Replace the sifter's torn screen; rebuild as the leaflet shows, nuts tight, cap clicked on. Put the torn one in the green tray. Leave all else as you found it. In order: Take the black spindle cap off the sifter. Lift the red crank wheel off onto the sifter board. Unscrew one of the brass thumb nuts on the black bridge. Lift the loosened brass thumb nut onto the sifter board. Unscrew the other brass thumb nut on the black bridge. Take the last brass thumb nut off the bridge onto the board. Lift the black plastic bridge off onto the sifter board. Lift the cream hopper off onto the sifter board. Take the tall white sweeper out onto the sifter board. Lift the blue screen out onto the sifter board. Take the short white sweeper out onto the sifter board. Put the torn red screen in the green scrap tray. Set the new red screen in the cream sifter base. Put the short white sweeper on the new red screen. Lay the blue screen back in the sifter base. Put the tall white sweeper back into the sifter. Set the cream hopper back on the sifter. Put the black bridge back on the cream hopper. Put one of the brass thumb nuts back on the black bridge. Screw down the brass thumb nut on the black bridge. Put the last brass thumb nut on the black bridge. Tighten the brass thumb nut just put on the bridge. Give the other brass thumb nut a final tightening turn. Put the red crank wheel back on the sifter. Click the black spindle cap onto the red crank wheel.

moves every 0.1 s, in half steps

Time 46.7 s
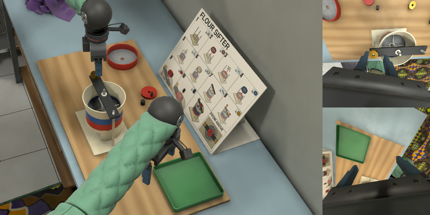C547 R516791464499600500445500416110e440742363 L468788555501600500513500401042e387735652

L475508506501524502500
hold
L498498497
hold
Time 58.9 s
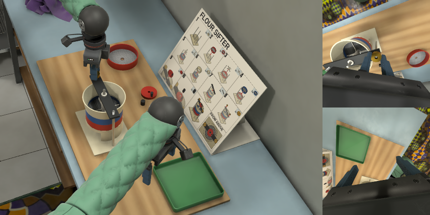C547 R516791464499600500445500416110e440742363 L466796557500600500512500599027e383731653

L496496498500388500500e510488490
L496496498500388500500e509484488
L496496498498390501500
L496496498498388501500e509484488
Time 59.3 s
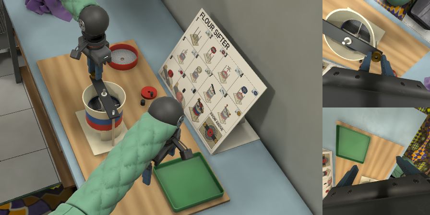C547 R516791464499600500445500416110e440742363 L466796557500600500427500569027e383728652

L496496498500388500500
L496496498500388500500e509484488
L496496498500388500500
L496496498500392500500e510484487
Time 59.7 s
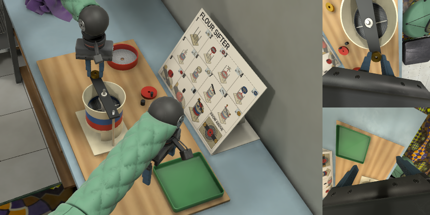C547 R516791464499600500445500416110e440742363 L466796557500600500400500491027e382724651

L496496498500426500500
L496496498500470500500
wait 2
L497496500500500500500
hold
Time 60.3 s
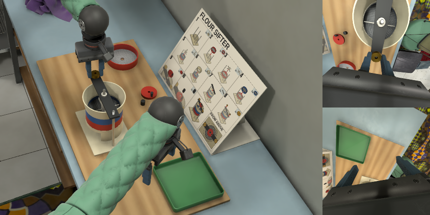C547 R516791464499600500445500416110e440742363 L466796557500600500405500468027e382723651

hold
hold
L498496497500502500511
hold
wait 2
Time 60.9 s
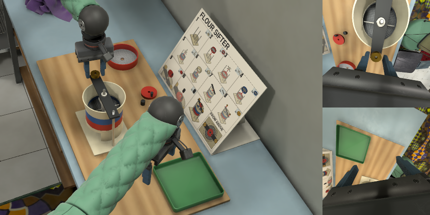C547 R516791464499600500445500416110e440742363 L465796557500600500405500469038e382723651

L499496498500510500500
L499498498500548500500
L497498500500584500500e515514496
L496498498500602500500
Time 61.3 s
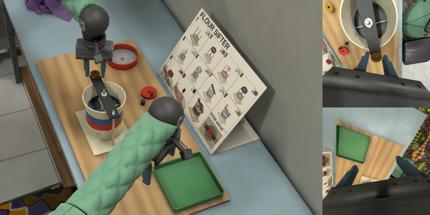C547 R516791464499600500445500416110e440742363 L465796557500600500401500511038e382725651

L498496497500608500500e516516498
L498496497500610500500
L498496497500610500500e516514495
L497498500500612500500
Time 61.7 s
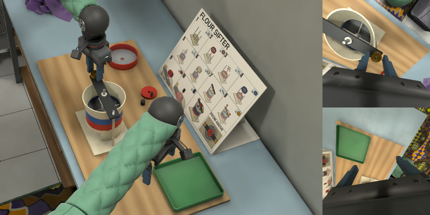C547 R516791464499600500445500416110e440742363 L465796557500600500441500581038e383728652

L497496500500612500500e515516496
L497498500500614500500
L498496497500612500500e515512496
L498498497500612500500
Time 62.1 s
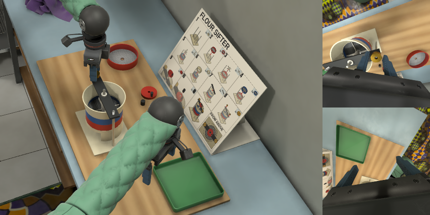C547 R516791464499600500445500416110e440742363 L465796557499600500521500598038e383731653

L498496497502612499500e515514496
L499496498500612500500e515510494
L499496498500610500500
L498496497500612500500e513514498
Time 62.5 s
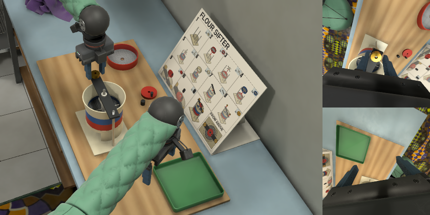C547 R516791464499600500445500416110e440742363 L466796557500600500586500550038e384734653

L496498498500610500500
L498496497500614500500e514510495
L499496498500614500500
L499496498500612500500e512510496
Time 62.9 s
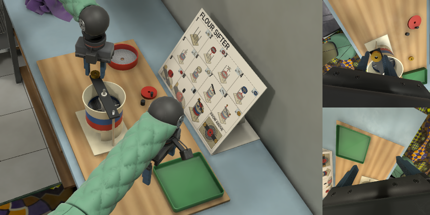C547 R516791464499600500445500416110e440742363 L466796557499600500595501469038e385736654

L497498500500612500500
L498496497499610498500e510512497
L498498497499608498500
L499496498500568500500
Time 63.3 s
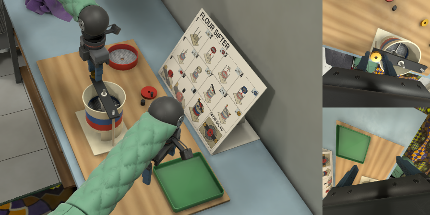C547 R516791464499600500445500416110e440742363 L466796557500600500545500411038e385739654

L497498500500528500500
hold
L496496498502500499462
hold
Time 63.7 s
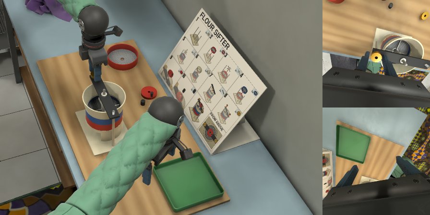C547 R516791464499600500445500416110e440742363 L465796557500600500540500408038e385740654

hold
hold
hold
hold
L499496498500494500500
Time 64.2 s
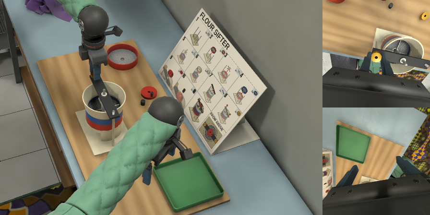C547 R516791464499600500445500416110e440742363 L465796557500600500540500408027e385740654

L499496498500458500500e510494493
L499496498500414500500
L499496498500392500500e510486490
L499496498500386500500
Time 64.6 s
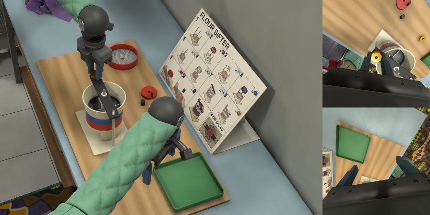C547 R516791464499600500445500416110e440742363 L465796557500600500575500433027e385738654

L499496498500390500500e508492494
L499496498500386500500
L497496500500390500500e508488491
L497496500500390500500
